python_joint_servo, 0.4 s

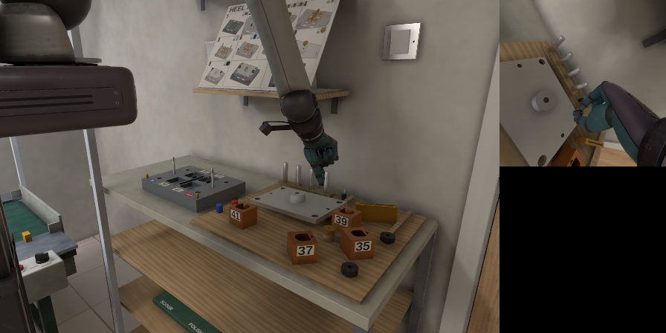R joints 3 66 -5 93 -39 -24 2, 627 -30 104, 15 -22 -96, 86 51 2, 2, tips 15 35 124, 16 59 125, 7 45 63, -10 42 56, -22 42 51. Torso joints 875. Base. Camera -9 -557 380, 58 76 -29, 80 -60 -1
arm.servo_j([0.055, 1.157, -0.090, 1.615, -0.677, -0.416, 0.040])
arm.gripper.move(0.002)
arm.move_thumb(0.015, 0.035, 0.124)
arm.move_index(0.016, 0.059, 0.125)
arm.move_middle(0.007, 0.045, 0.063)
arm.move_ring(-0.010, 0.042, 0.056)
arm.move_little(-0.022, 0.042, 0.051)
torso.move(0.875)
base.move(0.000, 0.000, 0.000)

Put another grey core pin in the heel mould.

arm.servo_j([-0.063, 1.056, -0.057, 1.851, -0.733, -0.548, -0.105])
arm.gripper.move(0.000)
arm.move_thumb(0.016, 0.049, 0.120)
arm.move_index(0.018, 0.045, 0.121)
arm.move_middle(0.006, 0.045, 0.063)
arm.move_ring(-0.011, 0.042, 0.056)
arm.move_little(-0.021, 0.042, 0.051)
